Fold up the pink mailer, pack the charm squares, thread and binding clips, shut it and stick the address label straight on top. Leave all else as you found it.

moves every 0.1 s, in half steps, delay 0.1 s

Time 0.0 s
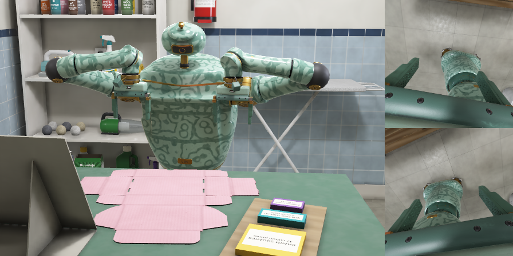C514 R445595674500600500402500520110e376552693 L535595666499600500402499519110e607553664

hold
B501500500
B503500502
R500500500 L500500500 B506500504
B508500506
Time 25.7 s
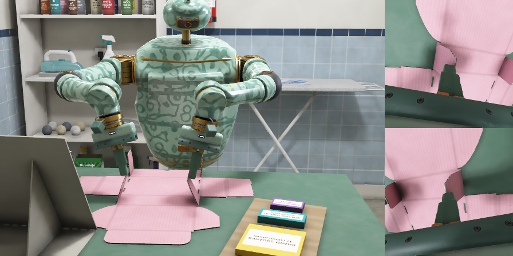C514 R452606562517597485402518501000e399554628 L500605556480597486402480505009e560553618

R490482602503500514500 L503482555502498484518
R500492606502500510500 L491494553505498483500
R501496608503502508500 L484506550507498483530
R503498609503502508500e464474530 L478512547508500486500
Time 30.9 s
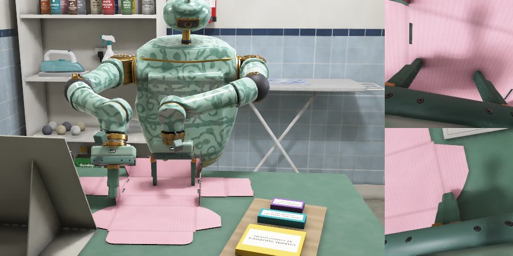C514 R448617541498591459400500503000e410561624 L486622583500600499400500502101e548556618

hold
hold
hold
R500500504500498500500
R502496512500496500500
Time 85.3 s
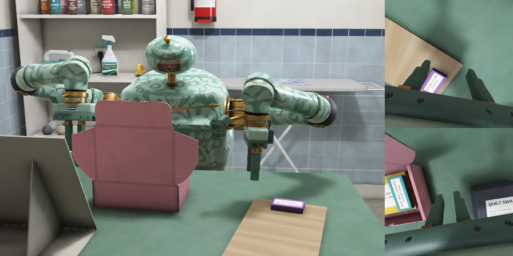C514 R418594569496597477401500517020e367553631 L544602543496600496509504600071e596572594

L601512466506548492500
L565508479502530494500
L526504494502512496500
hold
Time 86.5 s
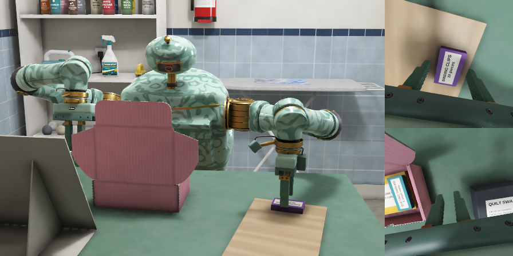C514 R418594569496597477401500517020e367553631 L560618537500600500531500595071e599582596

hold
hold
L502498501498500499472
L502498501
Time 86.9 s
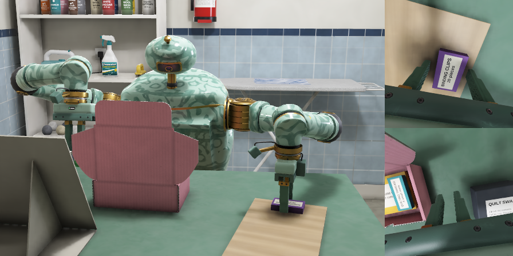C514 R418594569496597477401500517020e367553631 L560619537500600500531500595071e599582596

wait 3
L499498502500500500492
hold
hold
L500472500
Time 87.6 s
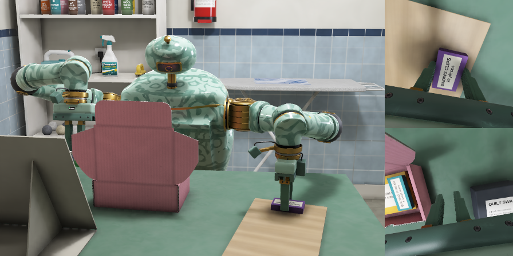C514 R418594569496597477401500517020e367553631 L560619537500600499531500595049e600582596

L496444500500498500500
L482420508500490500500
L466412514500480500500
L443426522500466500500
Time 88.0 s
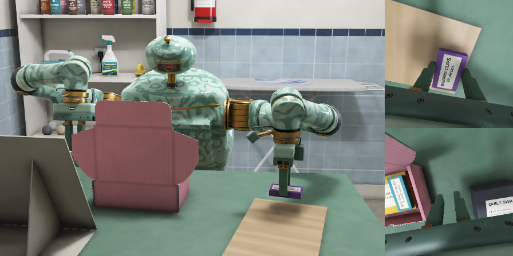C514 R418594569496597477401500517020e367553631 L556605539500600499524501597050e597574594

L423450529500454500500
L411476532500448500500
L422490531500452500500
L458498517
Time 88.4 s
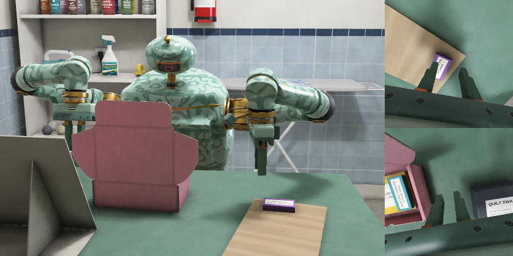C514 R418595569496597477401500517020e367553631 L540598544501600499490501599041e591565591

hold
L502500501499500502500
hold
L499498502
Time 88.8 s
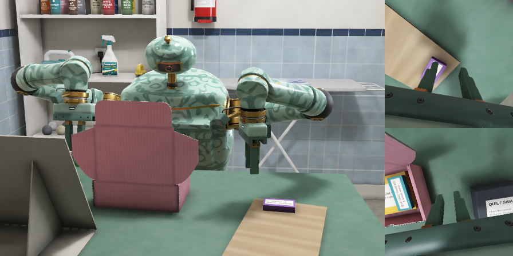C514 R418594569496597477401500517020e367553631 L538598545501600499486501599041e590564591

L507502499500504500513
L531516487500516500500
L557532478502528501512
L567540474502534501500
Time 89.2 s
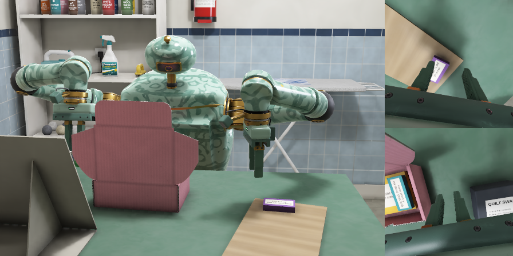C514 R418594569496597477401500517020e367553631 L544602542500600500497500600067e593568592

L565544475501534503504
L546554482499524502500
L528564490500514500500
L510560498
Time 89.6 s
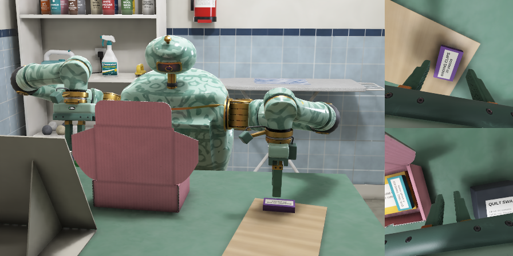C514 R418594569496597477401500517020e367553631 L554613538499600500516500599071e597577594

L502546501
L499524502
hold
hold
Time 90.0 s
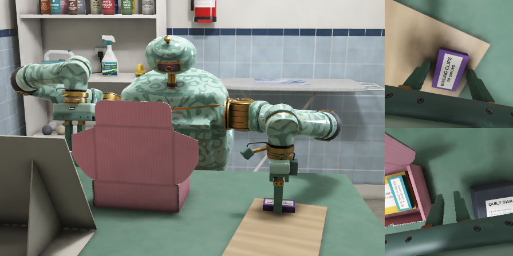C514 R418594569496597477401500517020e367553631 L555620538499600500516500599071e598581595

L501498503500500500470
hold
hold
L500498500
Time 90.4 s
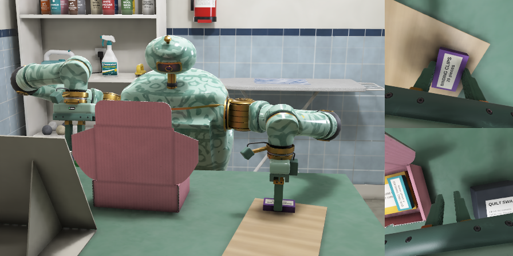C514 R418594569496597477401500517020e367553631 L555620538499600500516500599049e598581595

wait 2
L499494502
L499476502
L497452501500498500500
L488428504500492500500
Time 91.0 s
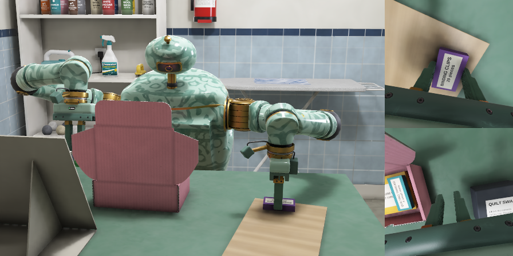C514 R418594569496597477401500517020e367553631 L555617538499600500516500599049e597578594

L474414511500484500500
L453424520498472499500
L435442527498462499500
L422468531500454500500
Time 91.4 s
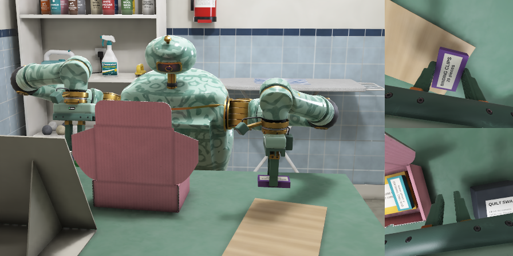C514 R418594569496597477401500517020e367553631 L547601541500600499500501600049e593568592

L416486535500450500500
L414496536500448500500
L414496536499448502500
L415496534499448502500
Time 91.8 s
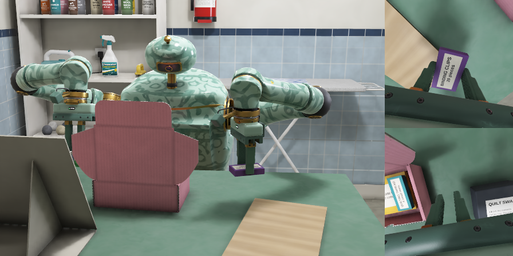C514 R418594569496597477401500517020e367553631 L529598548500600499464501593049e585560589

L415496534499448502500
L412496531499448502500
L409498527499448502500
L405498519499448502500
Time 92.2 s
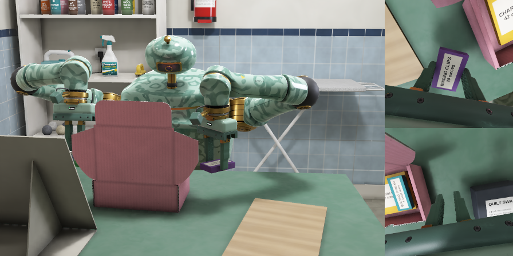C514 R418594569496597477401500517020e367553631 L511598554500600499432501573049e573552586

L403498514499448502500
L400498511499450502500
L401498509499450502500
L401498509499450502500
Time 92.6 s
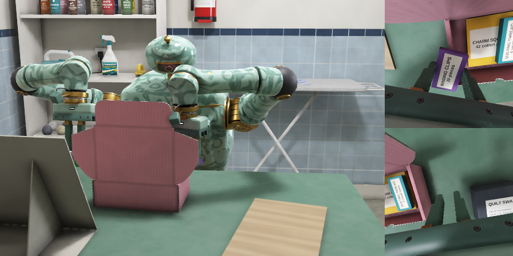C514 R418594569496597477401500517020e367553631 L490598557500600500410501543049e555546584

L406498507497452501500
L439498505497470501500
hold
L500498500
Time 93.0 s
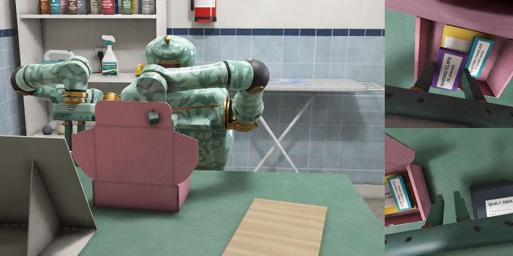C514 R417595569496597477401500517020e367553631 L475598558501600499401501516049e542543585

hold
L498504499500500500500
L499530491
L500560485
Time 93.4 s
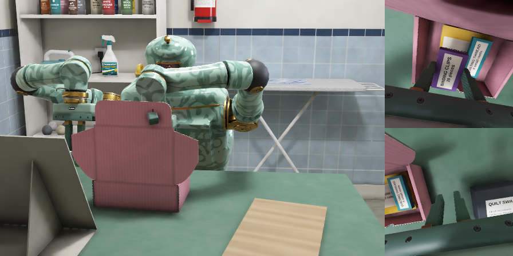C514 R418594569496597477401500517020e367553631 L475599557500600499401500516049e542544584

L501574487
L500572496
L500558500
L502540501
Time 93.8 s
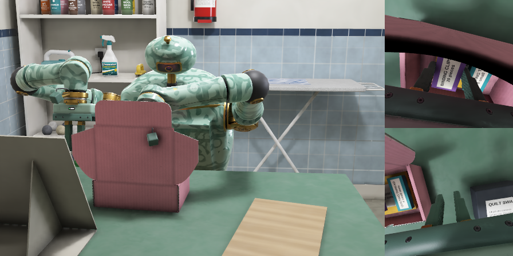C514 R418594569496597477401500517020e367553631 L474614555500600499401500516049e542552580

L501520503
L501504503500500500513
hold
L499496502
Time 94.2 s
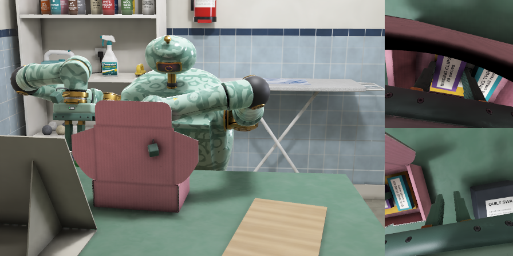C514 R418594569496597477401500517020e367553631 L475618555500600499401500516062e543554579

L499472502
L501452503
L501462503
hold
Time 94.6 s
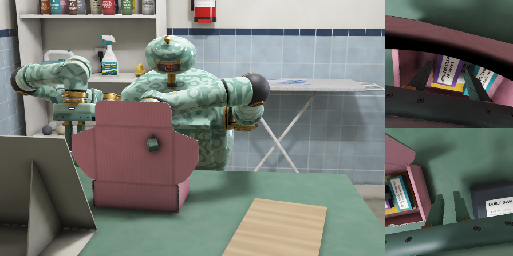C514 R418594569496597477401500517020e367553631 L475612555500600499401500516062e542550580

hold
hold
hold
R501488503e502488505 L501488503e501496503
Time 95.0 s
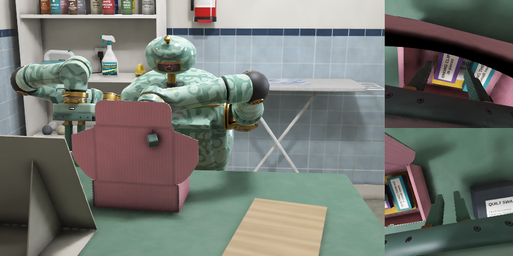C514 R418594569496597477401500517020e367553631 L475611555500600499401500516062e542550580

R500474504e504472510 L501474503e501486507
R502456505497500501500e509456515 L501456503497500501500e501472513
R504444506e511450515 L500446504e498464514
R503446503e512452513 L500448504e496466516
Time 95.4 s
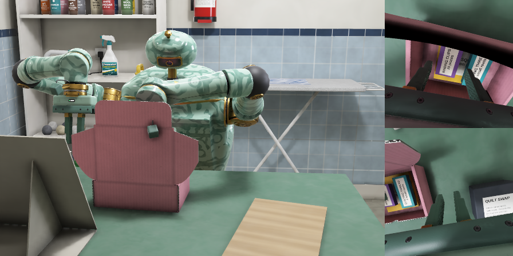C514 R418586570496597475401500517020e369545634 L475603556500600498401500516062e542545583

R500456500e511458511 L502456501e497468514
R499466502e507466509 L502466501e495474511
R499466502e507466509 L499466502e495472511
R502464501e507464509 L499464502e495472513
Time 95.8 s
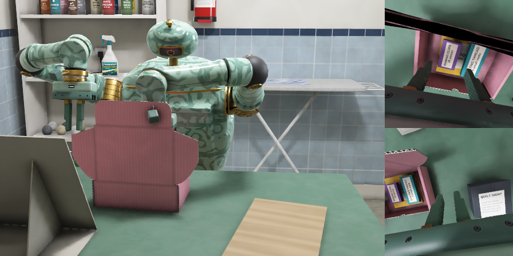C514 R418578570496597476401500517020e371536636 L475594555500600498401500516062e541539586

R502460501e510460508 L499460502e495470513
R500458500e509458510 L502460501e495468513
R500456500e509458510 L502458501e492468514
R500458500e510458508 L500458500e492470514
